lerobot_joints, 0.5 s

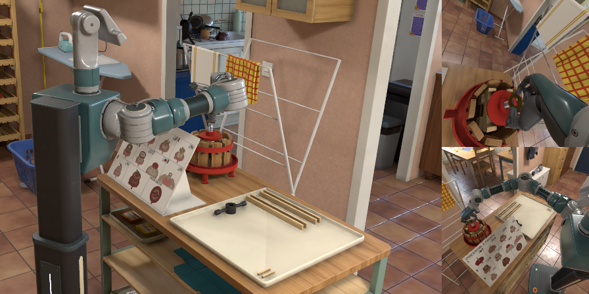R joints 101 34 -107 68 101 -46 2, 717 -122 228, 0 0 -100, 86 51 0, 19, tips 17 23 107, 17 69 108, 6 45 64, -10 42 57, -22 41 52. Torso joints 750. Base. Camera -1237 -945 903, 87 35 -35, 39 -92 5
{"j1.pos": 100.6, "j2.pos": 33.6, "j3.pos": -107.0, "j4.pos": 67.8, "j5.pos": 100.7, "j6.pos": -46.1, "j7.pos": 2.4, "grip.pos": 20, "thumb_x.pos": 17.2, "thumb_y.pos": 22.6, "thumb_z.pos": 107.0, "index_x.pos": 17.5, "index_y.pos": 68.9, "index_z.pos": 108.4, "middle_x.pos": 6.0, "middle_y.pos": 44.9, "middle_z.pos": 64.1, "ring_x.pos": -10.5, "ring_y.pos": 42.4, "ring_z.pos": 57.1, "little_x.pos": -21.7, "little_y.pos": 40.8, "little_z.pos": 52.1, "t1.pos": 750.3, "forward.pos": 0.0, "left.pos": 0.0, "turn_left.pos": 0.0}

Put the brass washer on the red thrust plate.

{"j1.pos": 98.8, "j2.pos": 34.4, "j3.pos": -105.5, "j4.pos": 67.3, "j5.pos": 102.6, "j6.pos": -45.4, "j7.pos": 0.8, "grip.pos": 4, "thumb_x.pos": 16.9, "thumb_y.pos": 24.8, "thumb_z.pos": 105.7, "index_x.pos": 18.1, "index_y.pos": 63.8, "index_z.pos": 106.6, "middle_x.pos": 6.0, "middle_y.pos": 44.9, "middle_z.pos": 64.0, "ring_x.pos": -10.7, "ring_y.pos": 42.7, "ring_z.pos": 56.9, "little_x.pos": -21.3, "little_y.pos": 40.8, "little_z.pos": 52.0, "t1.pos": 750.3, "forward.pos": 0.0, "left.pos": 0.0, "turn_left.pos": 0.0}
